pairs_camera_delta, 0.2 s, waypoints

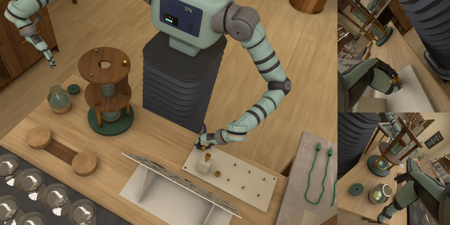R -517 -227 1241, -8 61 79, 73 58 -37, 81, tips 9 -12 102, 18 91 103, 4 93 105. L 152 147 1263, -8 61 79, 97 22 -8, 17, tips 13 -26 104, 17 -56 106, 2 -55 105. Base. Camera 1115, 8 -61 -79

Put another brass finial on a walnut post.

R: position x=+0 y=+0 z=+0 thumb thumb_x=+0 thumb_y=+0 thumb_z=+0 index index_x=+0 index_y=-1 index_z=+1 middle middle_x=+0 middle_y=+0 middle_z=+0 | L: position x=+0 y=+0 z=+0 rotation rx=+0.0 ry=+0.0 rz=+0.0 grip=-16 thumb thumb_x=+0 thumb_y=-3 thumb_z=-1 index index_x=+1 index_y=+5 index_z=-2 middle middle_x=+1 middle_y=+6 middle_z=-2 | base forward=+0 left=+0 turn_left=+0.0
